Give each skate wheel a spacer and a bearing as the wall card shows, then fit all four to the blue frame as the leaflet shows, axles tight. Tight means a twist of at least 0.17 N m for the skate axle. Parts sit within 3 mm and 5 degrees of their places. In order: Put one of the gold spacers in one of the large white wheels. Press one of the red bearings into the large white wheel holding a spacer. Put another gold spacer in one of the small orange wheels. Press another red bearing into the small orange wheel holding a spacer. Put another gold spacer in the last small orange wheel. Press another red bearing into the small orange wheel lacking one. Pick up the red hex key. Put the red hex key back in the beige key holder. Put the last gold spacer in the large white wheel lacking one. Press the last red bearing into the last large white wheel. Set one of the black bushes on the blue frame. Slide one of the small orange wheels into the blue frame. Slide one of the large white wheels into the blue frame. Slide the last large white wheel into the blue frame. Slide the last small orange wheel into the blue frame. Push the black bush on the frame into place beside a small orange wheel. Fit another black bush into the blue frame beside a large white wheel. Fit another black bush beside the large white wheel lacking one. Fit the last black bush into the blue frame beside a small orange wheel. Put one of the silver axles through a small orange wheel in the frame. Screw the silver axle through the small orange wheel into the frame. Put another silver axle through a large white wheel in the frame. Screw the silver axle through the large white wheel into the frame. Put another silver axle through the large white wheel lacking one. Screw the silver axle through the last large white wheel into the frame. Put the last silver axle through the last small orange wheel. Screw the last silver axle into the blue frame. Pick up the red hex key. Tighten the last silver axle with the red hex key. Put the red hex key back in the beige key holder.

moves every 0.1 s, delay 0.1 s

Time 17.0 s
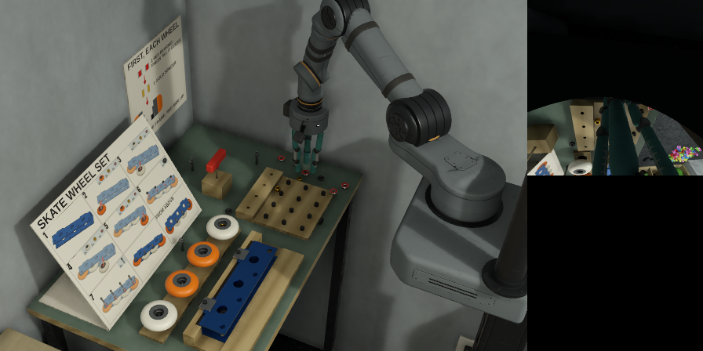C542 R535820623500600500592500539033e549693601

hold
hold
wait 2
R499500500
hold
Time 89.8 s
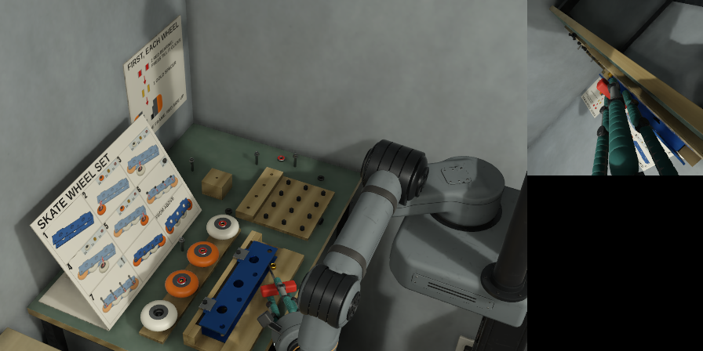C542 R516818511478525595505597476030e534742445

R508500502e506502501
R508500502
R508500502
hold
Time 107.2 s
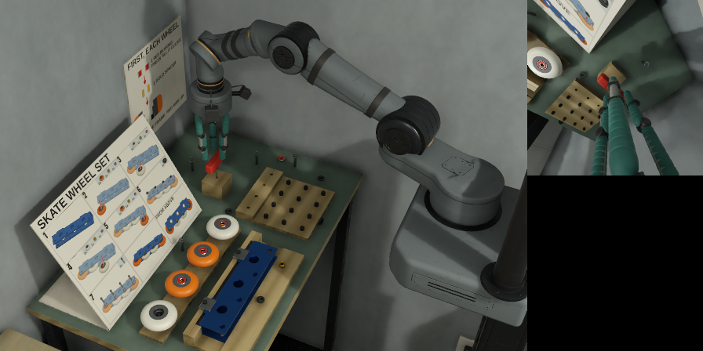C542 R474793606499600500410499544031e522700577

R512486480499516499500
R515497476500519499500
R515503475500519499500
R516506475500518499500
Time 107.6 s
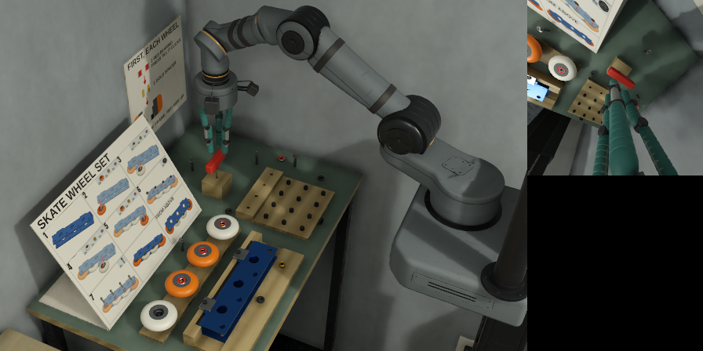C542 R478785599499600500422500563026e526688573

R515508475500518499500
R515509475500519500500
R515509475499519500500
R515509476499518499500
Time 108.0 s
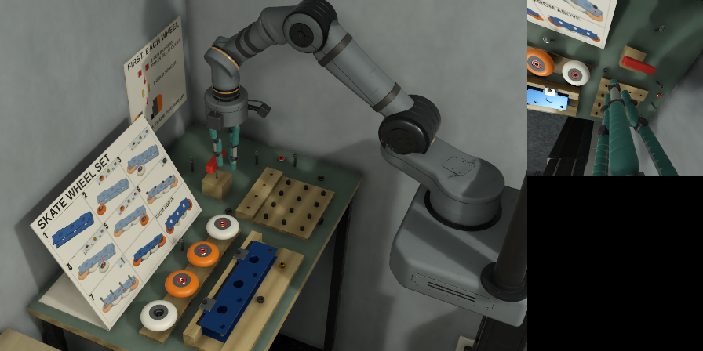C542 R484788590500600500440500580026e529681567

R514509476500518499500
R514510475500519499500
R515509475500519500500
R515509476500518500500e505496491
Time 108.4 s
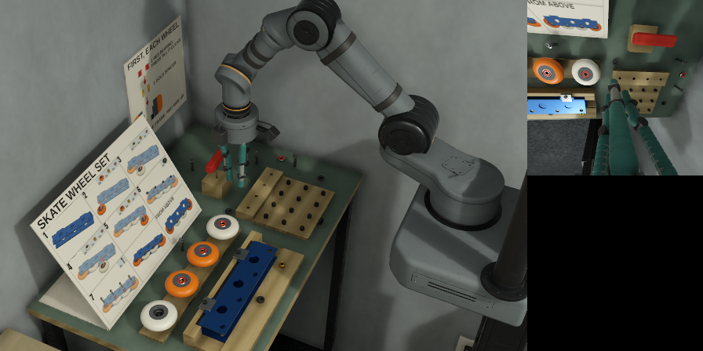C542 R491793578500600500468500595026e530677562

R515509476500518499500e503497490
R516510477499519499500e499496489
R514509475499519500500e498496488
R514509475500518500500
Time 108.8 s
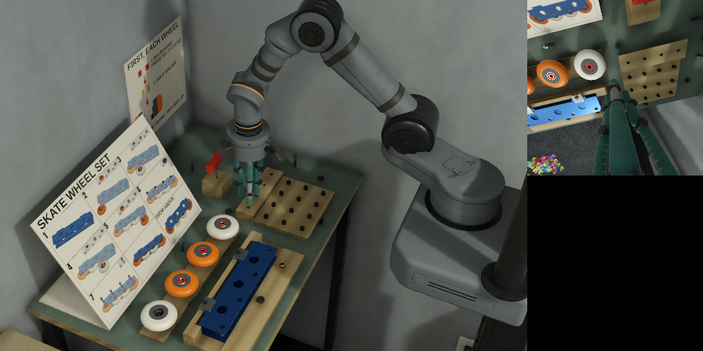C542 R498797568500600500495500600026e531675557

R515509476500518500500
R515509476500519500500
R515509476500519499500
R514510476499518499500
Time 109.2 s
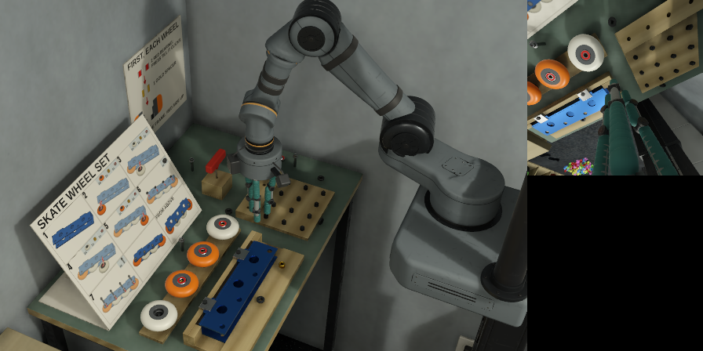C542 R504801557500600500523500597026e529674551

R514510476499518500500
R515509476500518500500
R515509476500519500500
R514509477500519500500
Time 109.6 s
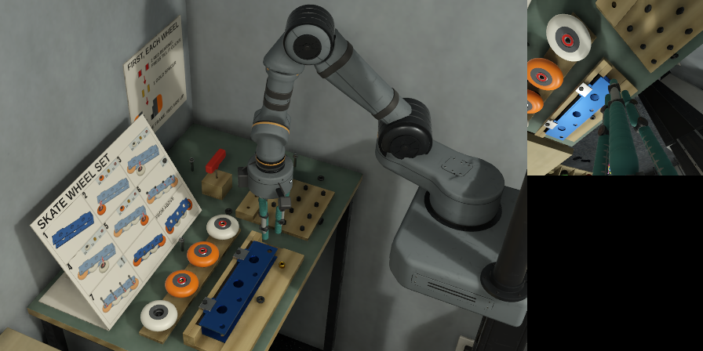C542 R510805546500600500549500587026e526675545

R512508480500518499500
R510507484500518499500e502506488
R508507487500518500500
R506508492500515500500
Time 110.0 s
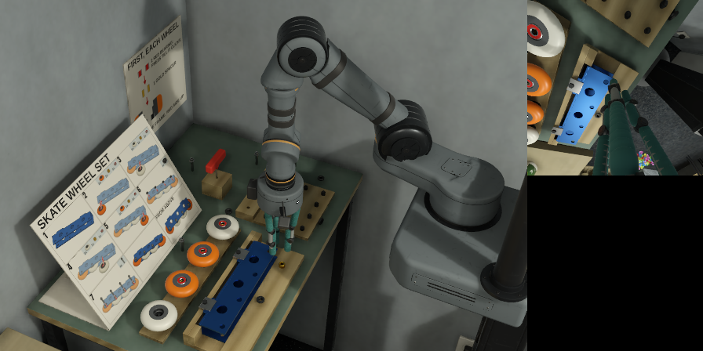C542 R516809537500600500571500570026e524677538

R502507495500511500500
R499505497499506500500
R499502499499502500500
hold
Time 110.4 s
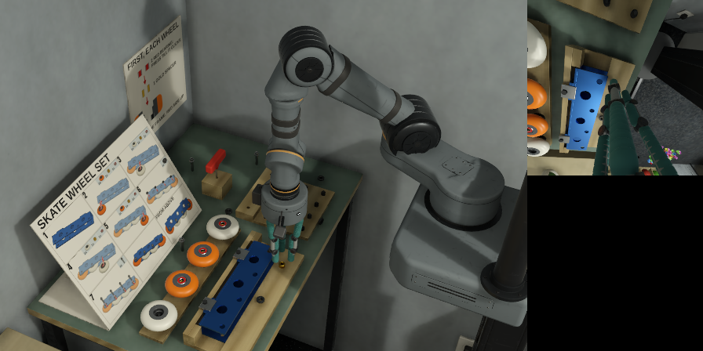C542 R517813535500600500582500557026e525680536

hold
hold
hold
hold
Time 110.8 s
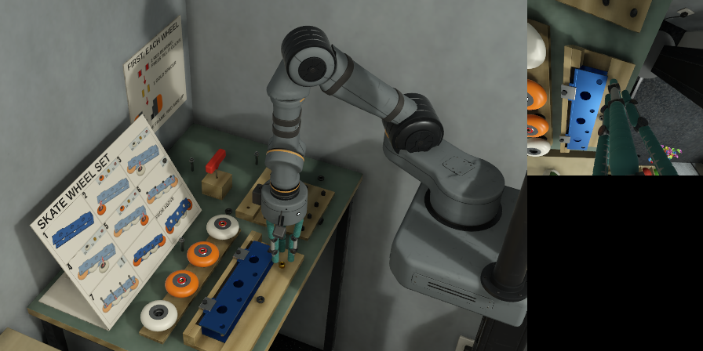C542 R517813535500600500582500557026e526680536

R499499500
hold
hold
hold
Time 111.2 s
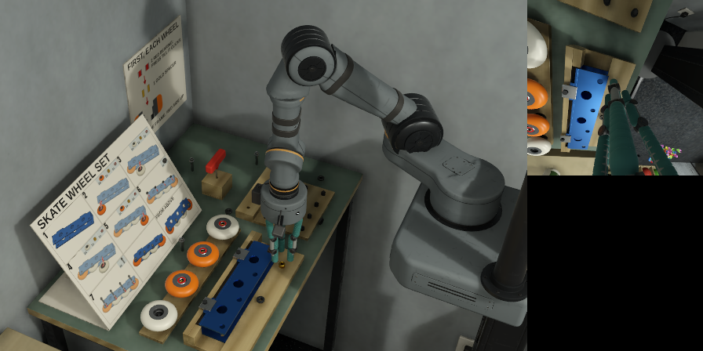C542 R517812535500600500582500557026e526680536

R501506501
R501512501
R501513501
R500511500501500501500
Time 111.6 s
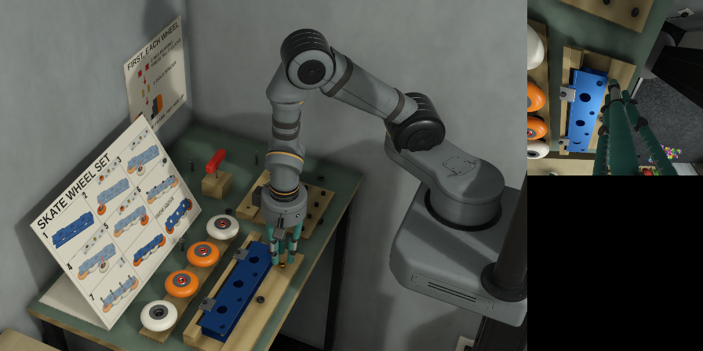C542 R517815535501600500582500557026e526683536

R500509500
R500507500500500500500
R500504500
R500502500
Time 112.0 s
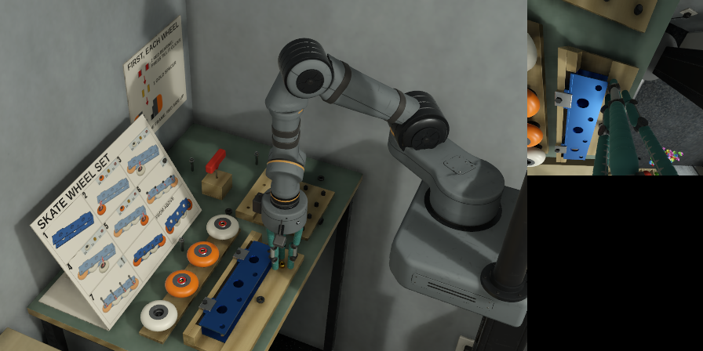C542 R518819535500600501582500557026e525687536

hold
hold
hold
R500500500500500500474
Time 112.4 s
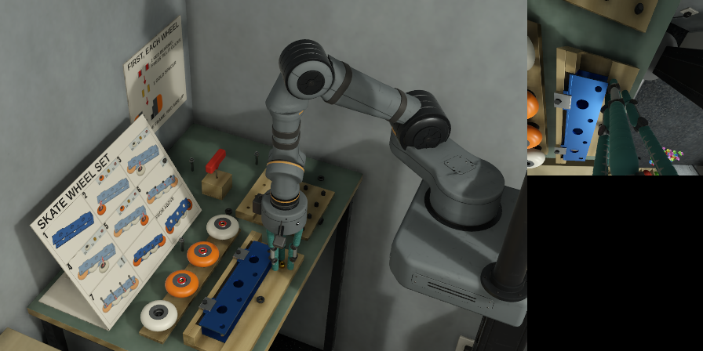C542 R517820535500600500582500557026e525687536

hold
hold
hold
hold
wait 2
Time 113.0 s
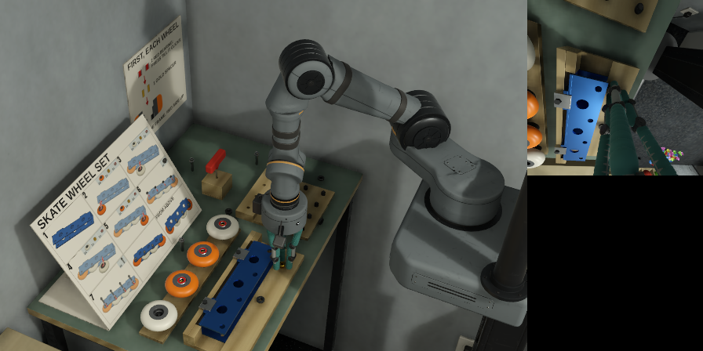C542 R518820535500600501582500557015e525687536

hold
hold
hold
hold
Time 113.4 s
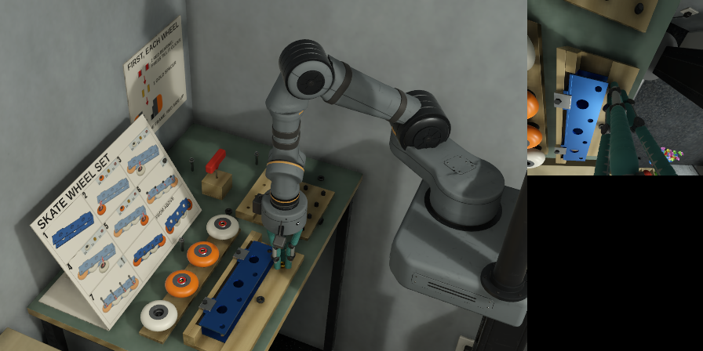C542 R518820535500600501582500557014e525687536

hold
hold
Re497500499
R500500501e492500499
Re489500498
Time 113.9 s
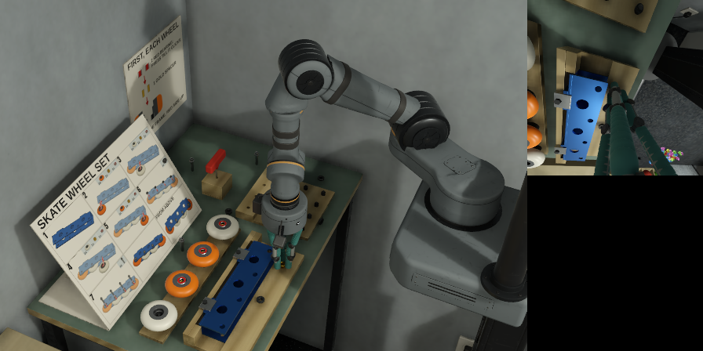C542 R518820535500600500582500557014e525687536

hold
R500501499
hold
hold
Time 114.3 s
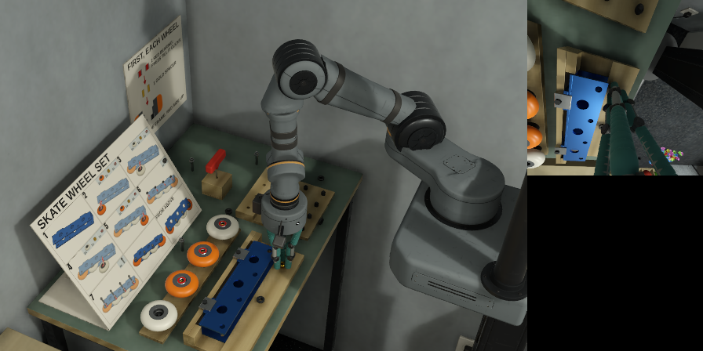C542 R517820535500600501582500557014e522687535

hold
hold
Re460500498
hold
R501500496e466501497
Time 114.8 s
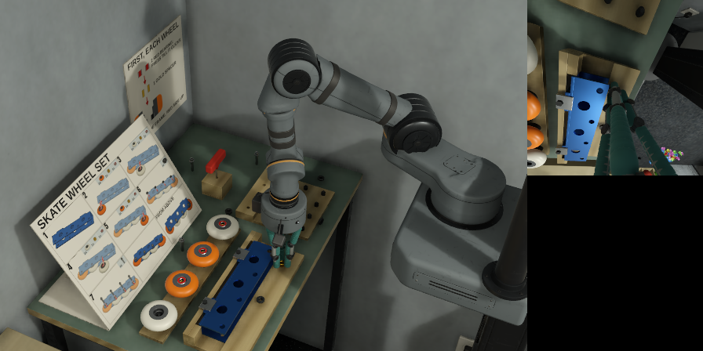C542 R517820536500600500582500557014e519687536

Re480501497
hold
Re495501502
hold
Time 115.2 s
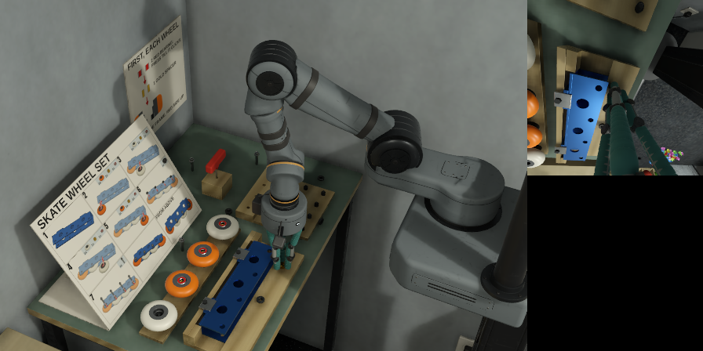C542 R517820535500600501582500557014e510687535

hold
hold
Re501500505
R500499500
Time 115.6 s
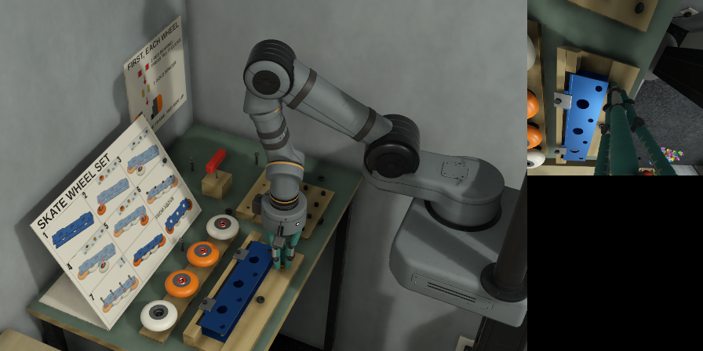C542 R517820535500600501582500557014e509688536

R500493498
R500484499500500500500
R494476497
R485472492
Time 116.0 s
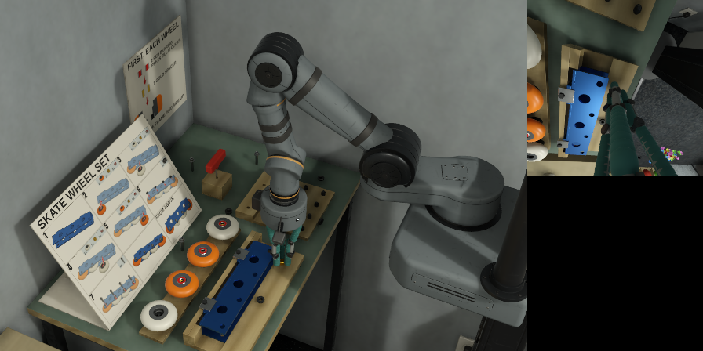C542 R517815535500600501582500557014e511684536

R478478487
R477488485
R478495487
R478496489
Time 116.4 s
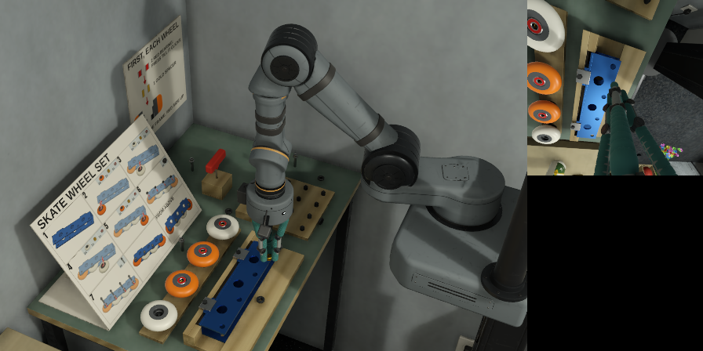C542 R508807529500600500582500557014e517675528

R471496484
R463498477
R458499474
R457499474
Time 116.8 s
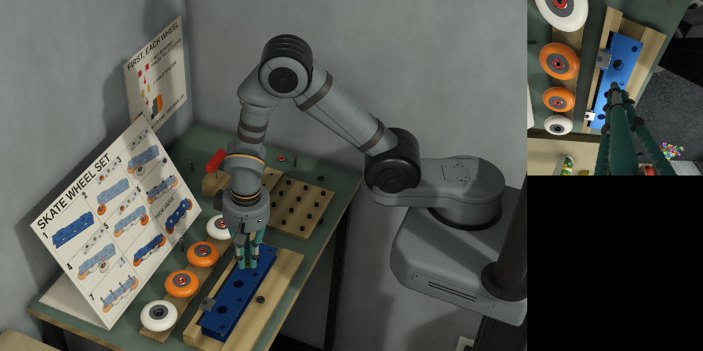C542 R497806523500600500582500557014e515676520

R458498475
R458498475
R458499474
R457499474
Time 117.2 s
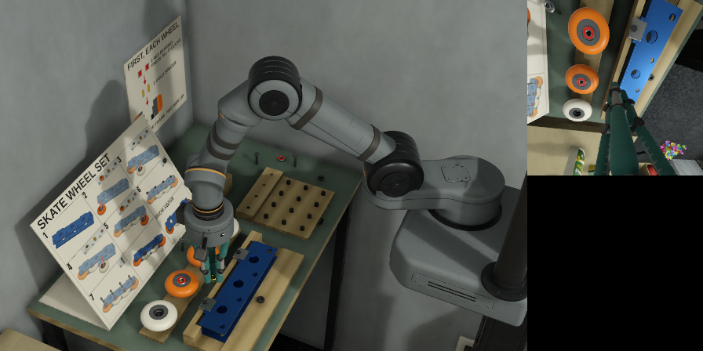C542 R476805510501600500582499557014e510682511

R457499474
R458500475
R461503477500500502500
R466507480
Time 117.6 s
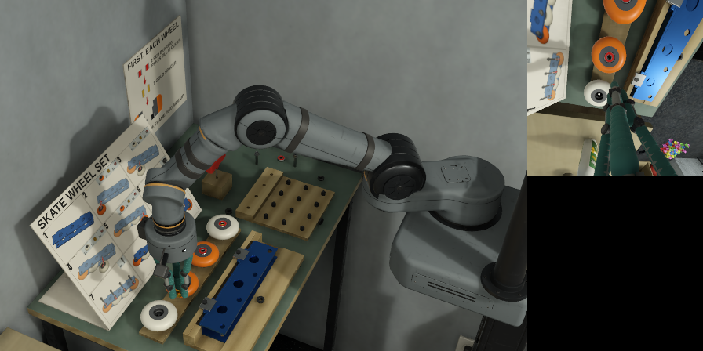C542 R459805499501600500582499557014e504692504

R477510486
R487512493
R494509498
hold
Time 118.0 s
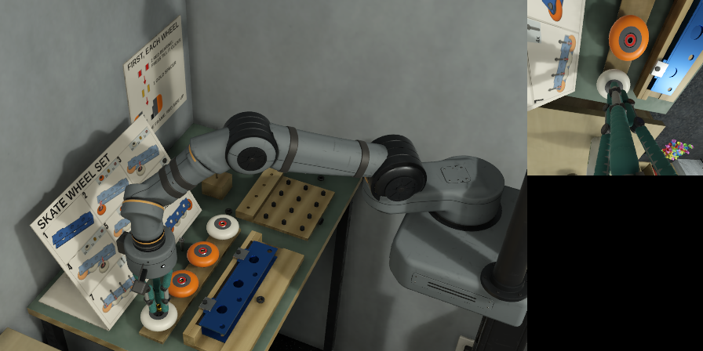C542 R450809494500600501582499557014e500703500

hold
hold
R500501500
R500502500
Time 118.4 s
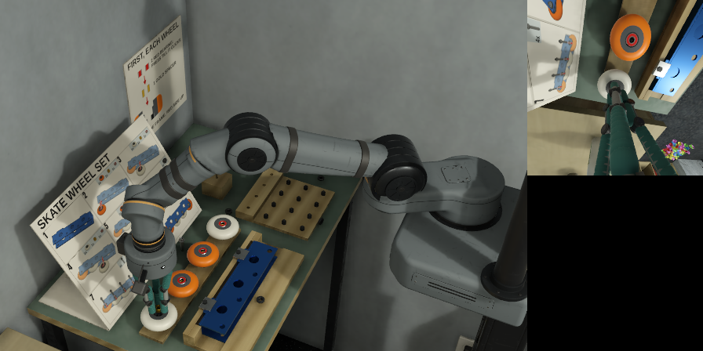C542 R450809494499600500582500557014e499704500

R500503500
R500503500
R500503500
R499503500
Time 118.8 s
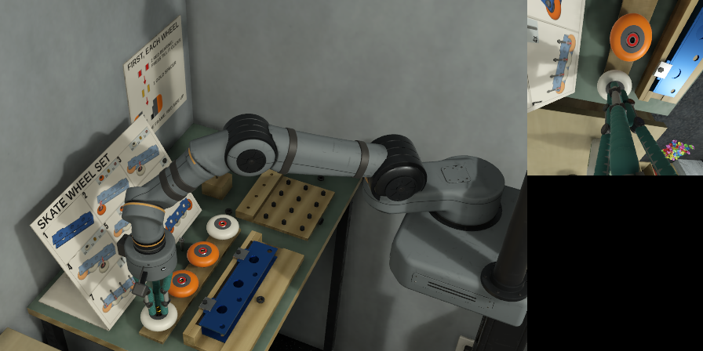C542 R450811494500600500582500557014e499704500

R499503500
R500502500
hold
hold
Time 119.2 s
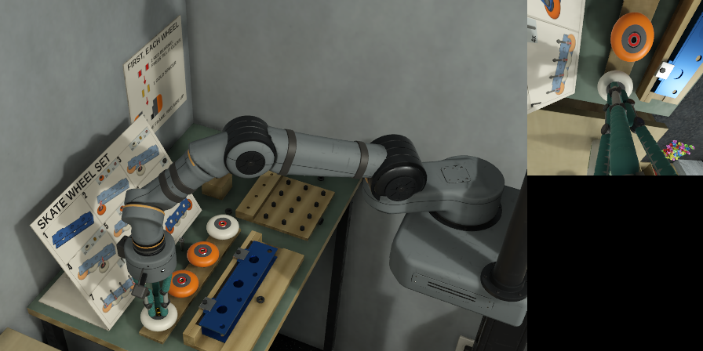C542 R450812494499600500582500557014e499705500

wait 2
R500501500500500499510
R500501500500500499508
R500500500
hold
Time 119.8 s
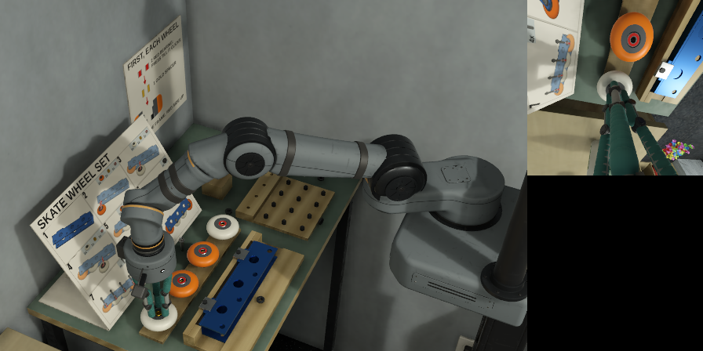C542 R450812494500600500582499557021e499706500

R500498500500499501508
R502491503500498500500
R504484509501496500500
R511486524501492500500
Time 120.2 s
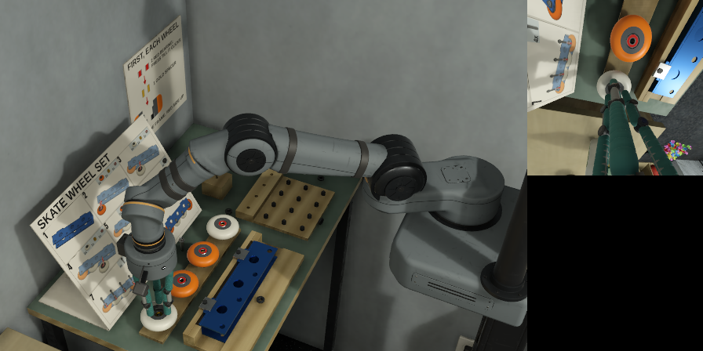C542 R450809494500600500581500559030e499704500

R519493538500489499500
R522498547500488499500
R522501549501488499500
R523502548501489499500
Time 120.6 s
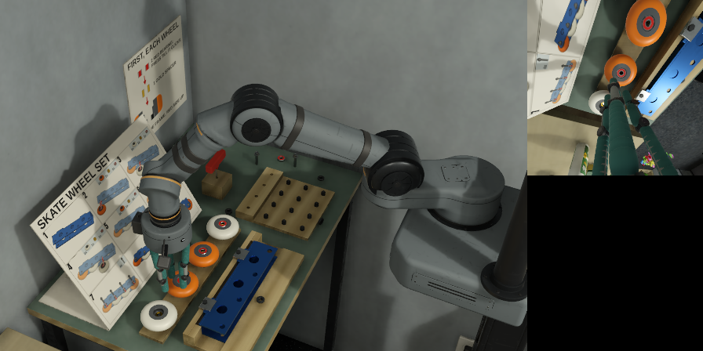C542 R458807511500600501570499571030e502695509

R523501547501489499500
R523501548501488498500
R523502548501488498500
R523502548501488499500
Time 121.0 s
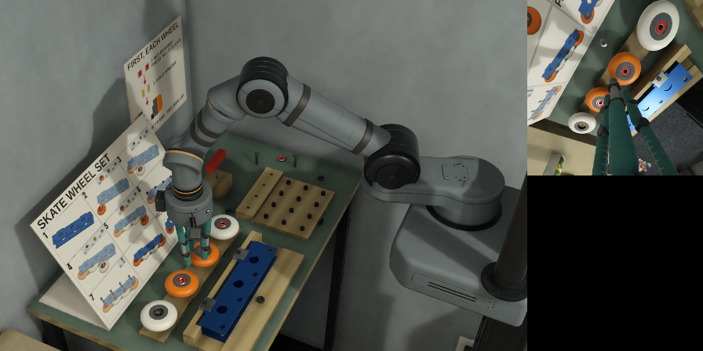C542 R468807532501600503557497582030e505689523

R523502548501488499500
R523502548501488498500
R523502548501489498500
R523502548500489499500
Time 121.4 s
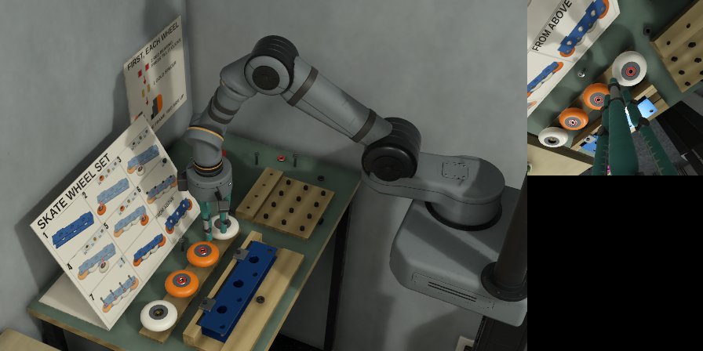C542 R478808553501600504540495591030e509687538

R523501548500488499500
R523501548501488499500
R523502548501488499500
R523502548501488498500
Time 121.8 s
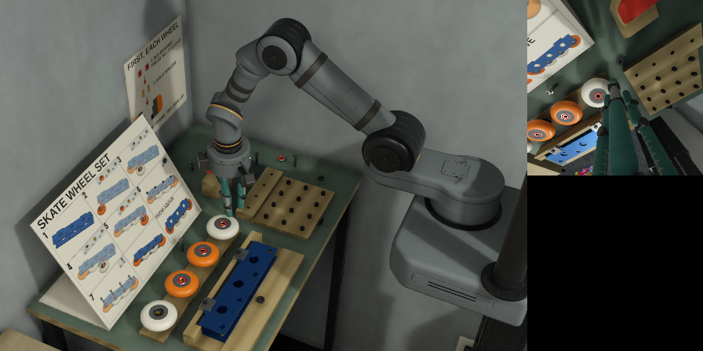C542 R487809571502600505526495597030e515686554

R522502548501489498500
R522502548501489499500
R523502548501488499500
R523501548501488499500
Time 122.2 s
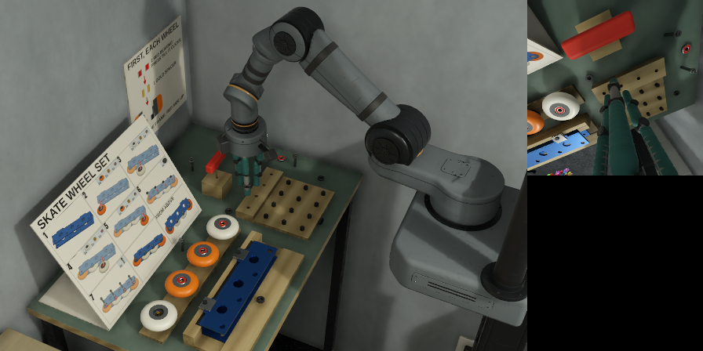C542 R498810595503600507506493600030e522688569

R522502548501488499500
R522502548501488499500
R523502548501488499500
R523504548501489498500
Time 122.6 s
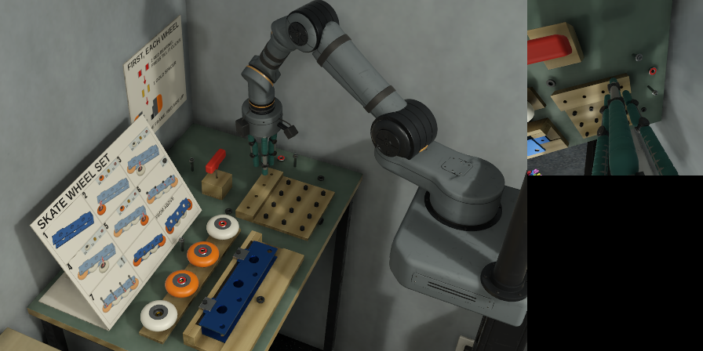C542 R508811616503600508487493599030e531691583

R522507546501489498500
R519513541501488499500
R516517534501488499500
R510518521501488499500
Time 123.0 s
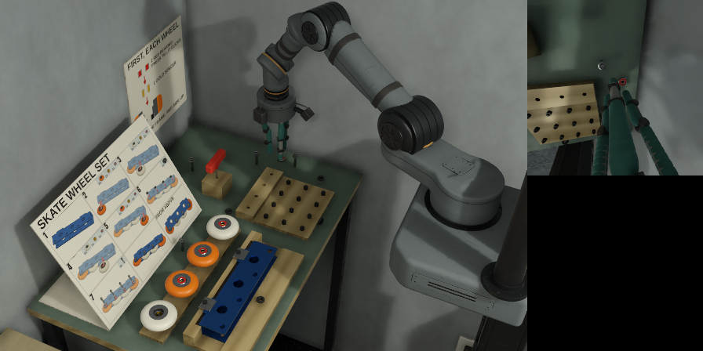C542 R517815635504600509470493595030e539698595

R504516510501489499500
R500509503501493499500
R499503500
R499500500
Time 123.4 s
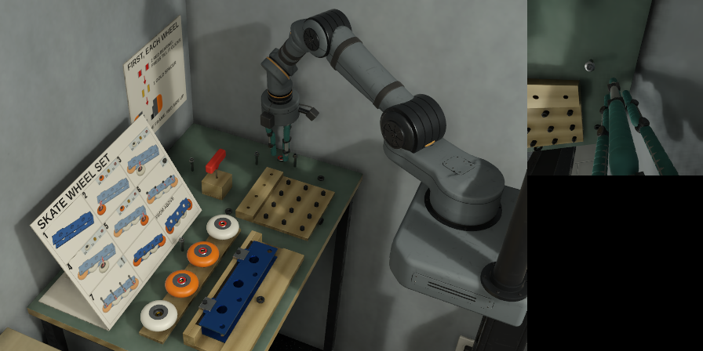C542 R519820639505599510458493590030e540705599

hold
hold
hold
R499504499
R499508499500501500500
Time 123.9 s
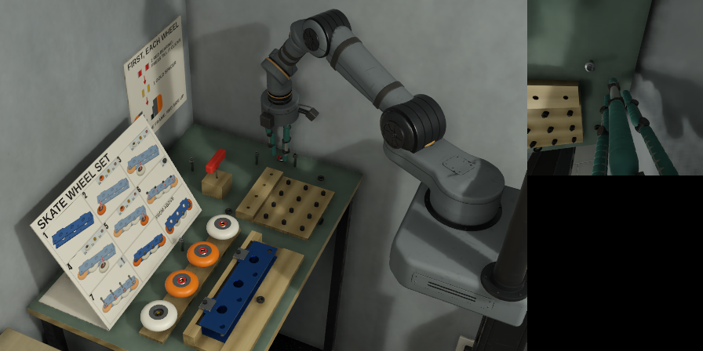C542 R519820639504599510458492590030e540705599

R500508499500502500500
R500506500
R500504500500501500500
R500503500500502501500
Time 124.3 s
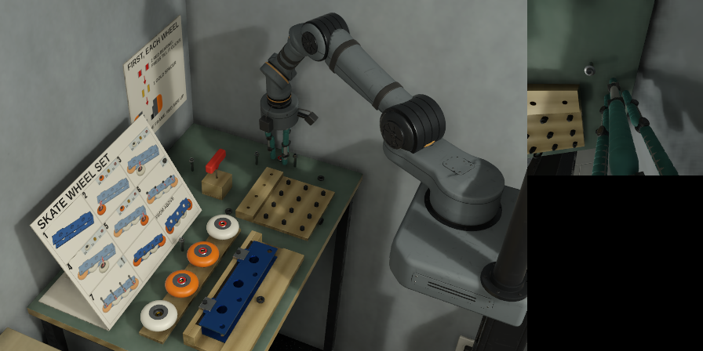C542 R518824639505599510460493591030e540707599

hold
hold
hold
R500500500500500500470
hold
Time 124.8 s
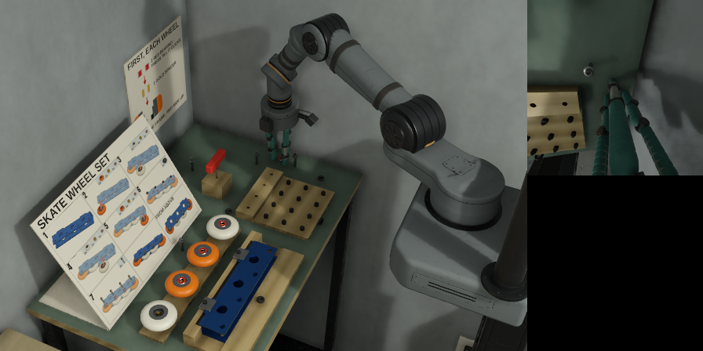C542 R518824639504599510461492592030e540707600

hold
hold
hold
hold
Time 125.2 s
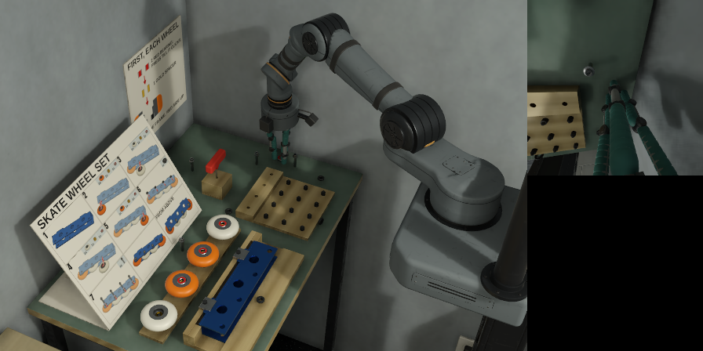C542 R519824639504599510461492592021e540707600

R500499499
R498490496500502500500
R496481491500504500500
R489477479500505500500
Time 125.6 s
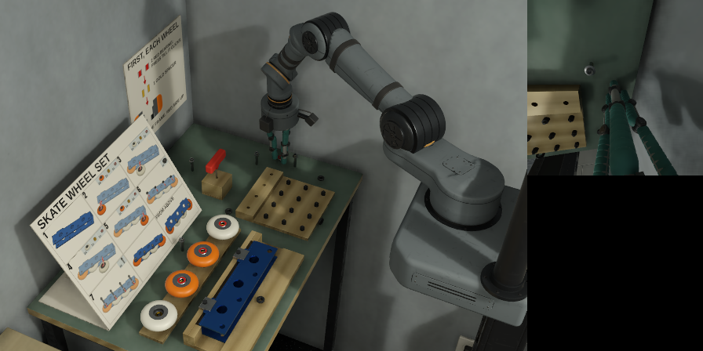C542 R518822638504599510462492592020e540706599

R483479465500506500500
R479484456500507499500
R478490453499507499500
R477494452499507499500
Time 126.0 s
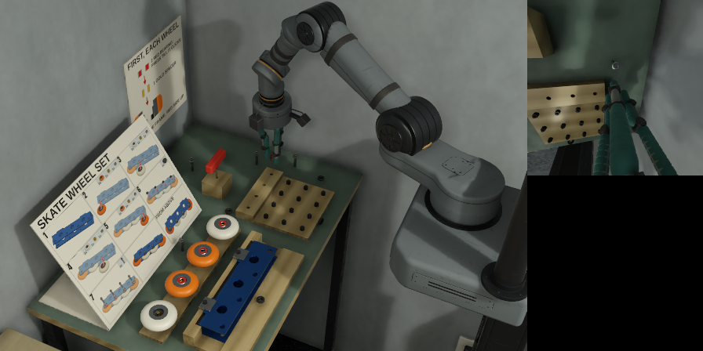C542 R512814625504599510471491595020e534695589

R477495452499507500500
R477495452499506500500
R477495452499506500500
R478496451499507500500
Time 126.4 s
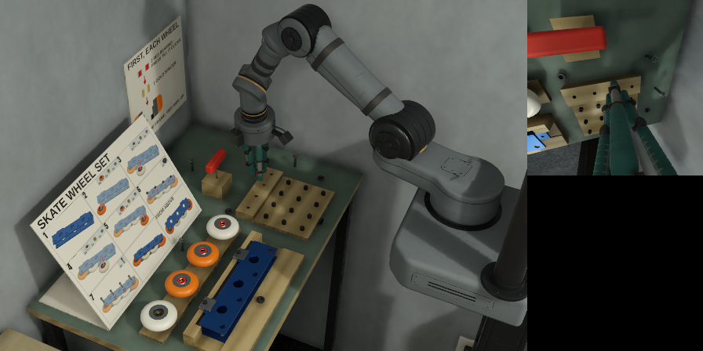C542 R502811604505599509481492598020e526690576

R477496451499507500500
R477496452500506500500
R478495452500506500500
R478495452499507500500
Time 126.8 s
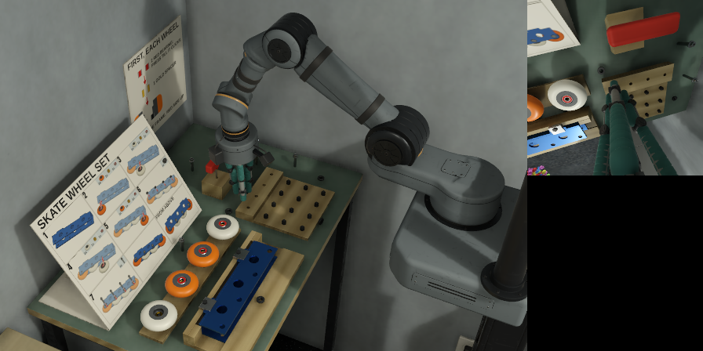C542 R492809583506599508491492599020e518688561

R477496452499507500500
R477496452500506500500
R477496452500506500500
R477495452500506501500
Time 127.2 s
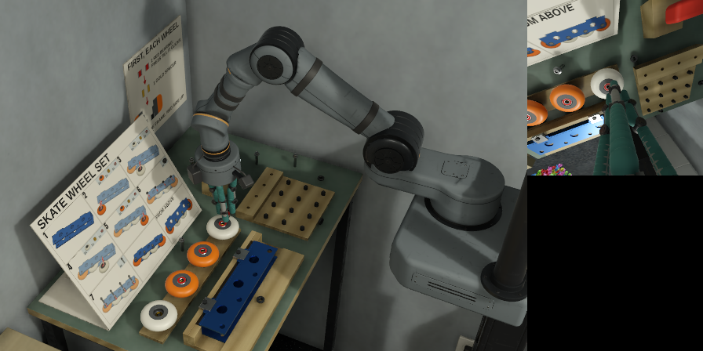C542 R483807564507600507500493600020e511687546

R477496452499507501500
R477496452499507500500
R476496452500506500500
R476496452500506500500
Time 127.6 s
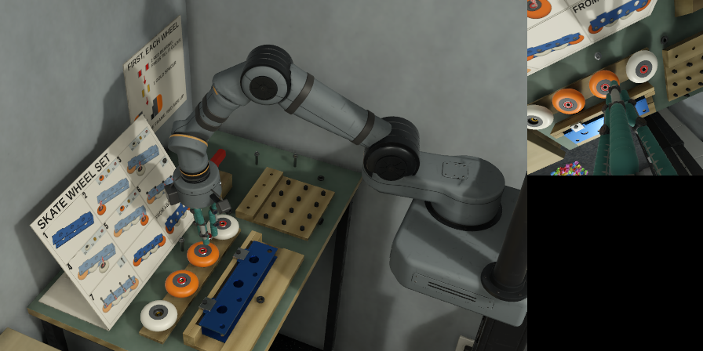C542 R472805541508600506511493599020e507689531

R477495452500507501500
R478495452500507501500
R477496452500506501500
R476499452499506500500
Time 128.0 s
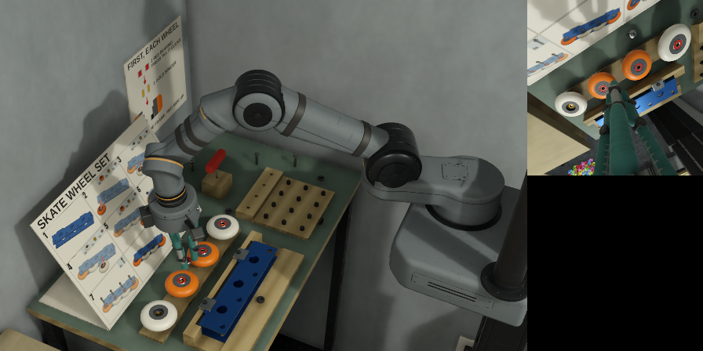C542 R462803520508600506521493597020e503694516

R477501453499506500500
R479507458500507501500
R482513465500507501500
R489517479500506501500
